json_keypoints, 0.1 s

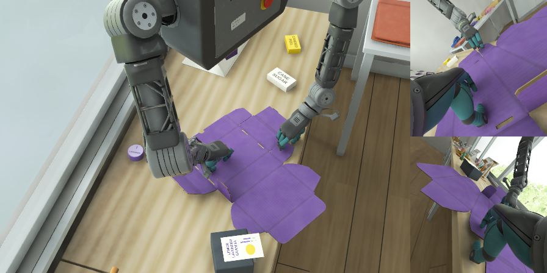R -137 -187 3, 12 16 -98, 12 98 17, 21, tips 17 22 106, 17 72 108, 6 44 74, -10 40 66. L -13 29 0, 7 -10 -99, 12 99 -9, 20, tips 17 -22 106, 17 -72 107, 6 -44 74, -10 -40 66. Base. Camera -701 791 1455, 44 -44 -78, -73 -68 -2
{"right": {"points": [-150.6, -206.2, 121.0, -139.3, -206.8, -0.2, -134.3, -167.0, 6.9], "thumb": [17.0, 22.1, 106.3], "index": [16.6, 71.7, 107.9], "middle": [6.3, 43.9, 74.0], "ring": [-9.8, 40.1, 66.1]}, "left": {"points": [-21.5, 41.8, 119.3, -10.3, 49.3, -1.6, -15.3, 9.6, 2.1], "thumb": [16.8, -22.4, 106.0], "index": [16.7, -71.7, 107.3], "middle": [6.3, -43.6, 74.4], "ring": [-10.0, -40.1, 65.9]}, "base": [0.0, 0.0, 0.000]}

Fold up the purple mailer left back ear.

{"right": {"points": [-147.8, -181.5, 120.3, -137.3, -184.2, -1.0, -132.2, -144.1, 5.5], "thumb": [17.0, 21.6, 106.3], "index": [16.5, 71.7, 107.9], "middle": [6.3, 43.9, 74.4], "ring": [-9.8, 40.1, 66.2]}, "left": {"points": [-22.2, 43.5, 113.5, -10.9, 50.7, -7.7, -16.3, 8.1, -3.0], "thumb": [18.6, -19.5, 110.2], "index": [16.1, -71.7, 107.3], "middle": [6.3, -43.6, 74.5], "ring": [-10.0, -40.0, 66.0]}}
